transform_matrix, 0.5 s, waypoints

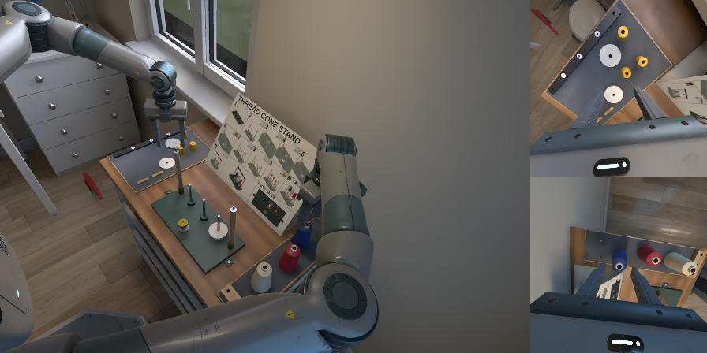R 737 -192 142, 0 0 -100, -100 -5 0, 60. L 600 358 89, 0 0 -100, 83 -56 0, 71. Base. Camera 269 -418 798, 52 46 -72, 75 -64 13
right matrix: 0.048 -0.999 0.005 0.737 -0.999 -0.048 0.003 -0.192 -0.003 -0.005 -1.000 0.142; gripper: 0.060
left matrix: 0.558 0.830 -0.003 0.600 0.830 -0.558 -0.003 0.358 -0.004 -0.001 -1.000 0.089; gripper: 0.071
base: 0.000 0.000 0.000

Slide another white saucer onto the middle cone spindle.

right matrix: 0.049 -0.999 0.005 0.737 -0.999 -0.049 0.003 -0.191 -0.003 -0.005 -1.000 0.142
left matrix: 0.575 0.818 0.001 0.639 0.818 -0.575 0.000 0.436 0.001 0.001 -1.000 0.060
